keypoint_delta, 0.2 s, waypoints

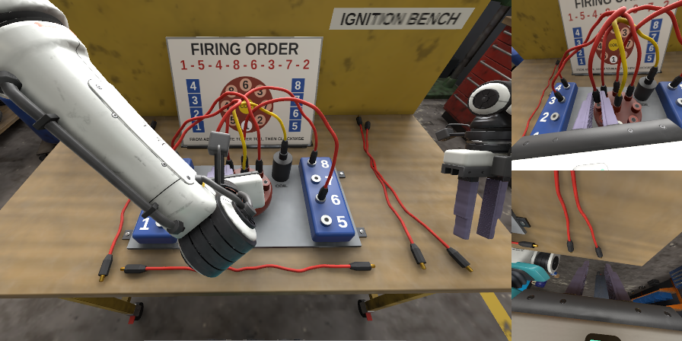R 446 408 180, 1 77 -64, 100 0 2, 38. L -76 354 291, -15 59 80, 98 0 19, 16. Base. Head 0 50. Camera 490, 0 77 64, 100 0 0

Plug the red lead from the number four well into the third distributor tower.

R500500500 L500502499484500497516500503
